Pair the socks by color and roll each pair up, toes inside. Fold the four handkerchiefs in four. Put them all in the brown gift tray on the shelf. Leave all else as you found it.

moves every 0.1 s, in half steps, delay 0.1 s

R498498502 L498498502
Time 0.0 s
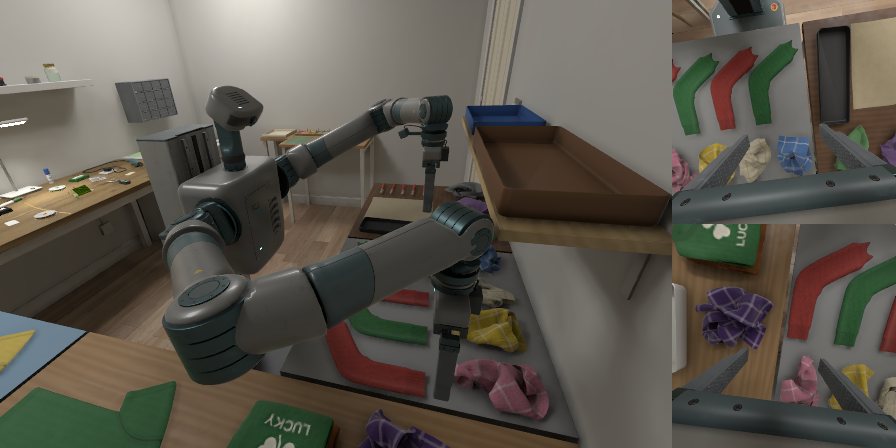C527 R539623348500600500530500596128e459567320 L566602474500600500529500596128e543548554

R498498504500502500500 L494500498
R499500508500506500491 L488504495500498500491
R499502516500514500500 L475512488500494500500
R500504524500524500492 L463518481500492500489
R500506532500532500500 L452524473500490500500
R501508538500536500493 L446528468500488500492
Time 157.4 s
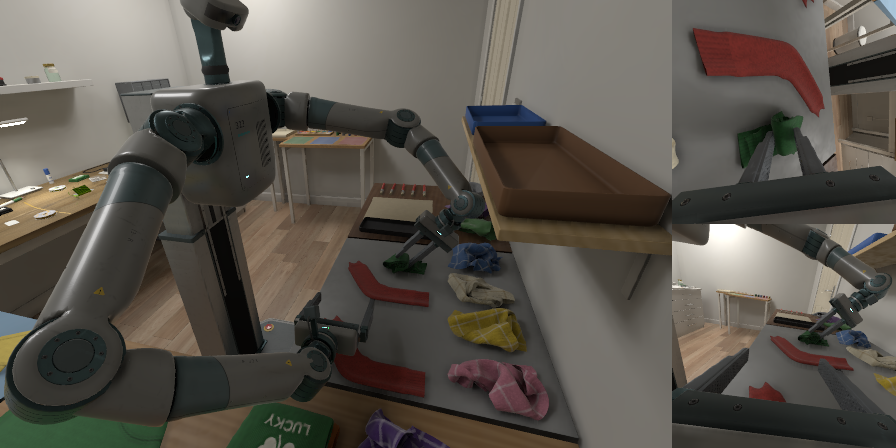C527 R499636408529521594596500471127e415575315 L547646462447582519422443527045e553548519

L514496497485500461507e509446539
L514496497485500461500e506450534
L512496497485500461504e504452532
L510494499485500459500
L506492500485500461500
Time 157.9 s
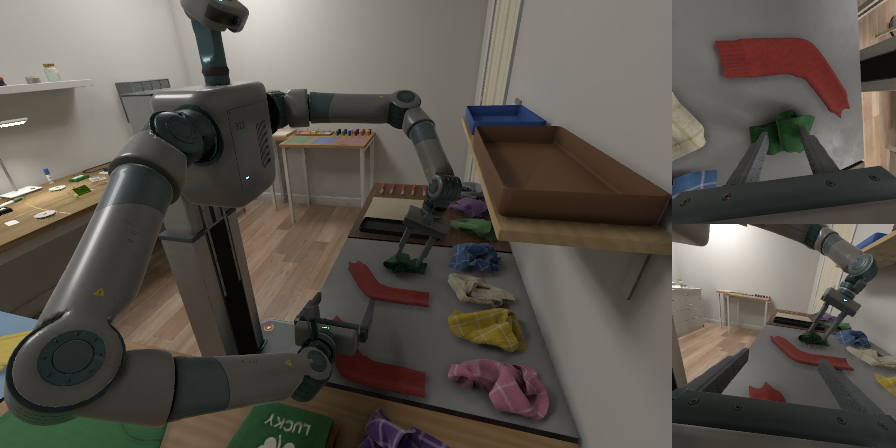C527 R499636408529521594596500471127e414576315 L550646461475596510409473531057e554536528

L500486500485500465500
L494480502488500471504
L486472505490500477500
L482466507493500480500
L479462510495500482500
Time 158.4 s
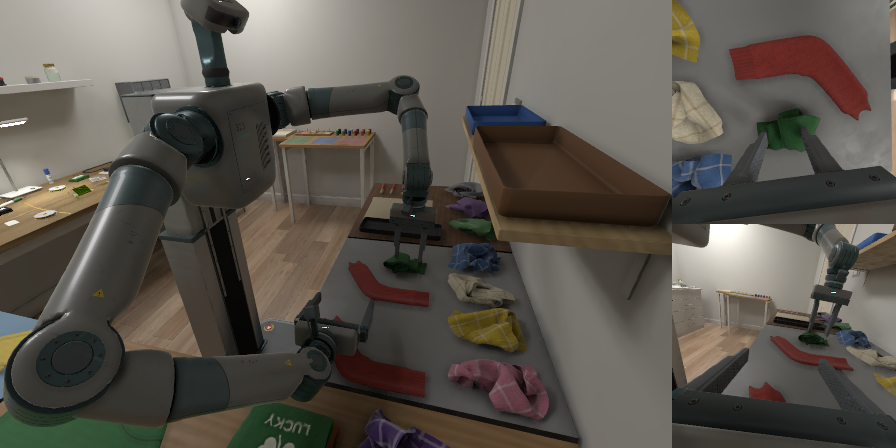C527 R499636408529521594596500471127e414576315 L550642461499600500405499533061e554527532

L479462510495500484500
L480468507495500488500
L486476507495500492500
hold
L496494502500500498500
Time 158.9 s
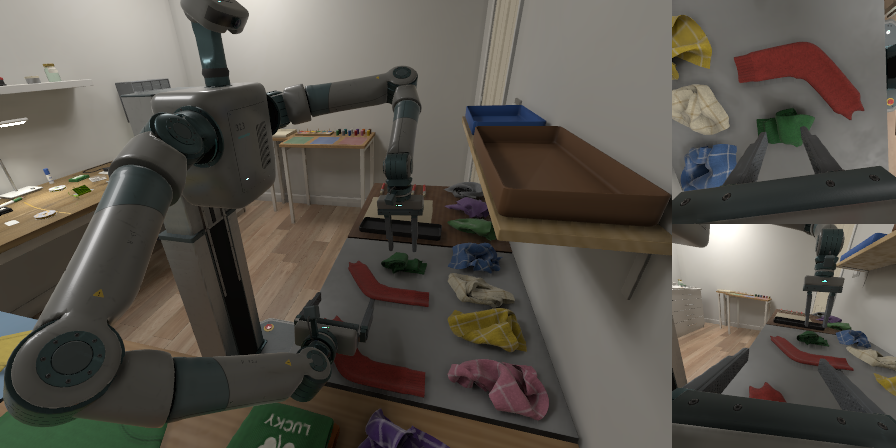C527 R498636408529521594596500471127e414576315 L546635462509599497406510533061e553522535

hold
hold
hold
hold
L496502504500502500507
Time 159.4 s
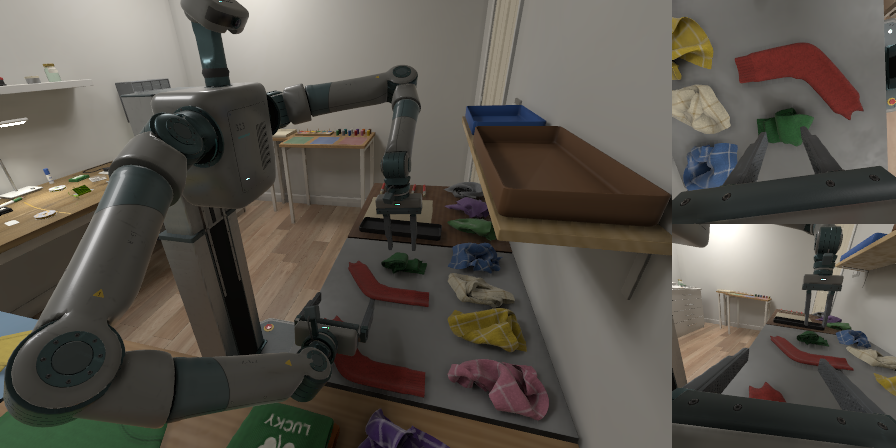C527 R499636408529521594596500471127e414576315 L546635462510599497406510532061e553522535

L492508507500502500521
L485518511500504502500
L481524511500506502506
L481528511500506502500
L485530509500504502500
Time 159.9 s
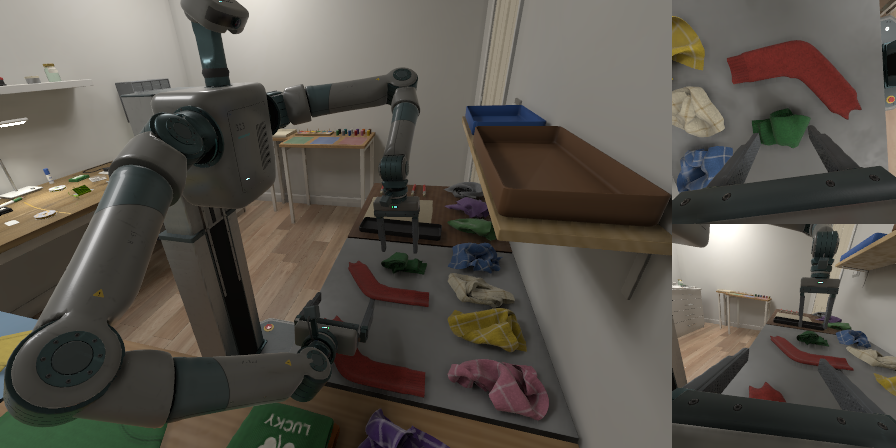C527 R499636408529521594596500471127e414576315 L543639464509600497407509536088e554525535

L490530507500502502500
L496528504
L498528502500500504500
L500526502e502530502
Re502504502 L500526502e500540504
